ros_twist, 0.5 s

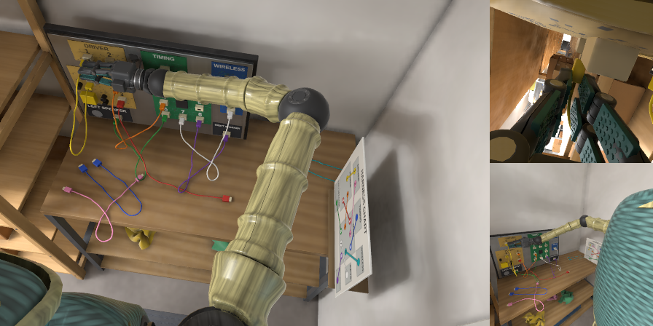R 909 20 1121, 37 93 -1, -2 0 -100, 11. Camera 33 -214 1954, 49 -17 -85, -21 -98 8

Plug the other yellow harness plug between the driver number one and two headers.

twist: {linear: {x: -0.005, y: -0.003, z: -0.001}, angular: {x: 0.00, y: 0.00, z: 0.00}}
gripper: {position: 0.000}
